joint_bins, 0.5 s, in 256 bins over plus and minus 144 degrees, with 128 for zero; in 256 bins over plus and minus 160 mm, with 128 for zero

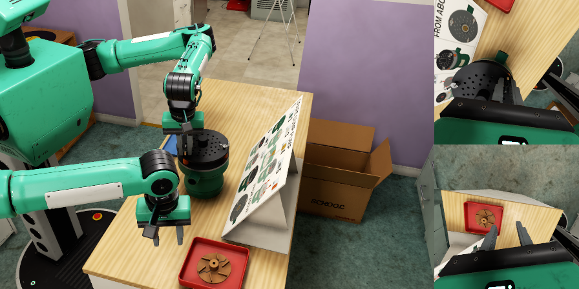R joints 112 33 -109 79 -71 86 -78, 687 -217 179, 1 0 -100, -86 -50 -1, 42. L joints 104 26 -90 97 102 -95 9, 571 61 195, 1 0 -100, -89 -46 -1, 14. Torso joints 603. Base. Camera 1014 -631 873, -34 70 -63, 90 45 1

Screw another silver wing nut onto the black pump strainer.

128 128 128 128 128 128 128 98 128 128 128 128 128 128 128 104 128 128 128 128
